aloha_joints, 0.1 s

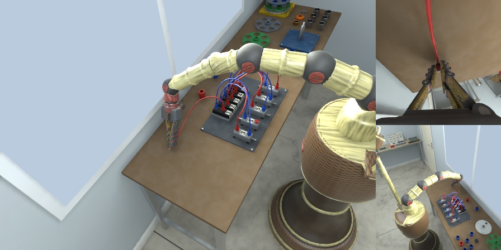R joints 2 68 10 49 37 63 -95, 816 125 894, -5 53 -85, -95 23 20, 12. Torso joints 327. Base. Camera 378 822 2012, 27 -57 -78, -95 -30 -11
[0.029, 1.184, 0.173, 0.852, 0.638, 1.096, -1.655, 0.09, 0.327, 0.000, 0.000, 0.000]

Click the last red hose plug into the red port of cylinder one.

[0.031, 1.072, 0.193, 0.936, 0.607, 1.108, -1.659, 0.00, 0.327, 0.000, 0.000, 0.000]
